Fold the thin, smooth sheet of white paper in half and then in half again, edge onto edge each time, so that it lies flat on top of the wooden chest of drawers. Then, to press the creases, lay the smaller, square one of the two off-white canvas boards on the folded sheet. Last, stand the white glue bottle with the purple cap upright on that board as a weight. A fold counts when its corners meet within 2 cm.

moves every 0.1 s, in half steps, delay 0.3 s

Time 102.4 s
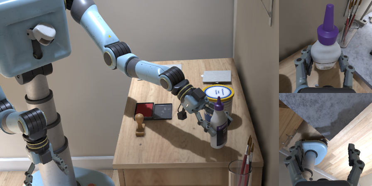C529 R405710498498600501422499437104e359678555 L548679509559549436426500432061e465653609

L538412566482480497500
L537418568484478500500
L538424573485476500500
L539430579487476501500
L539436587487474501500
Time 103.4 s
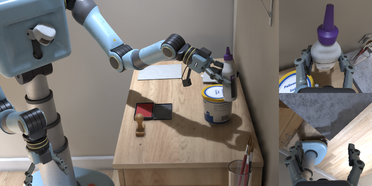C529 R405710498498600501422499437104e359678555 L563651539578538450451485414061e470662622

L527502609498468506500
L524512610500468506500
L520522609502468507500
L518528610504468507500
L512534609507470506500
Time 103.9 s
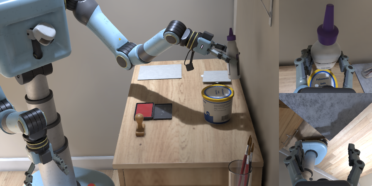C529 R405710498498600501422499437104e359678555 L571646566587539469476479405061e476665634

L508536608507470506500
L506540607507470506500
L502542606509470506500
L498546605511470505500
L497544605511470505500
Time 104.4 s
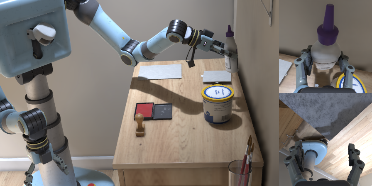C529 R405710498498600501422499437104e359678555 L575654593589545495503481402061e479668649

L494544606511470505500
L490544605513470506500
L486544606514468504500
L485544602514470504500
L487552577510478503500
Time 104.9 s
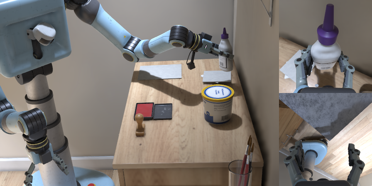C529 R405710498498600501422499437104e359678555 L575666620585549521529490405061e479670665

L491560547508486502500
L496552522504492501500
L498536508
L497518503
hold
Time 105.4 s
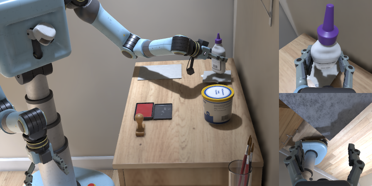C529 R405710498498600501422499437104e359678555 L572680642576548543549500413061e477671675

hold
hold
L500500500502500501540
L500500500502500501540
L498500499500500500540
